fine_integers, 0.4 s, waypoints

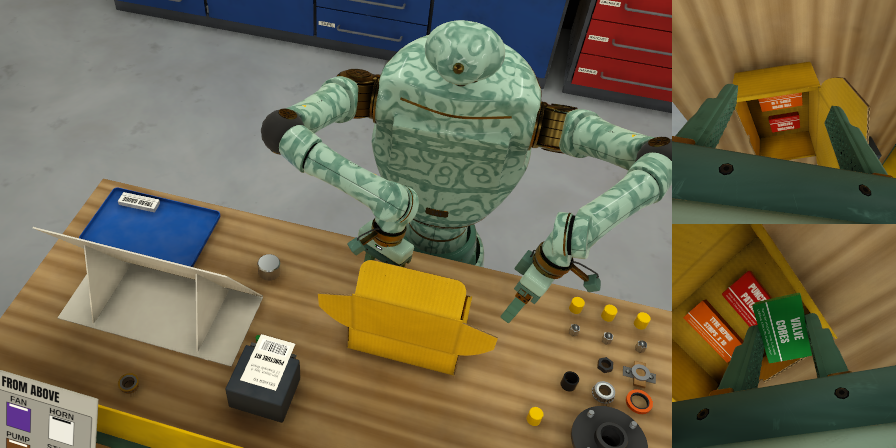R 527 -88 137, 15 -8 -98, -43 -90 1, 39. L 570 199 212, 7 -26 -96, 92 -35 16, 81. Base. Camera 1461 48 1359, -65 -16 -75, -25 97 1
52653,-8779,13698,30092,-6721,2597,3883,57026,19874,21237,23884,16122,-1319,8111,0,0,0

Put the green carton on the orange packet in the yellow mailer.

54936,1655,11528,31167,-1113,2771,2898,57009,19870,21247,23880,16116,-1325,8111,-1,-8,-1
